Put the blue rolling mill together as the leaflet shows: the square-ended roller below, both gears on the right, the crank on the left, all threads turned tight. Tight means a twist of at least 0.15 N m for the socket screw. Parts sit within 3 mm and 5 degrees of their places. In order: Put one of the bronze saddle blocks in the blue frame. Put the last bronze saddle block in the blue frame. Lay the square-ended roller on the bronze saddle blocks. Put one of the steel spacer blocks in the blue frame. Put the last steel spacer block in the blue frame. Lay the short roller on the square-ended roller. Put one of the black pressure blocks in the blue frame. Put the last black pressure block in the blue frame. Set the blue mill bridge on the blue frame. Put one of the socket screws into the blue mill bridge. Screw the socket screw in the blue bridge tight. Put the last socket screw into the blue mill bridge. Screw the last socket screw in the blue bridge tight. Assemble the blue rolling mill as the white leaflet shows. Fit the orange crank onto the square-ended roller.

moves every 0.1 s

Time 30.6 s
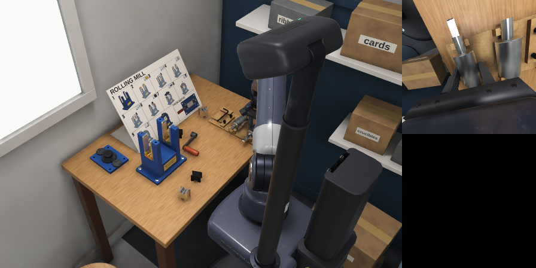C543 R555786567500600500422500563042e552660516

hold
hold
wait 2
R500488500
R497475499
R487461495
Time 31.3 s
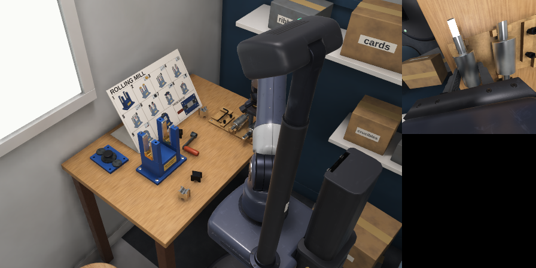C543 R554780566500600499422500563042e551658514

R476452489
R466454484
R461462481
R458465480
R459465481
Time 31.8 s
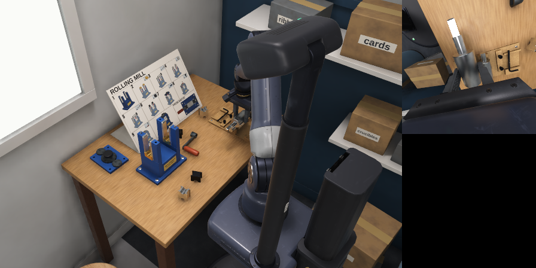C543 R534760557500600500422500563042e542643499

R459465481
R459465481
R459465480
R458464481
R458465481
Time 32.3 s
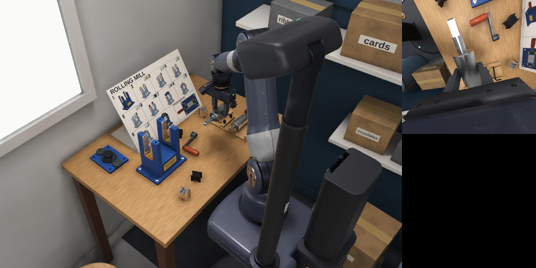C543 R511743547500600499422500563042e533634484

R458465481
R458465481
R458466481
R456471480
R453478479501500501500
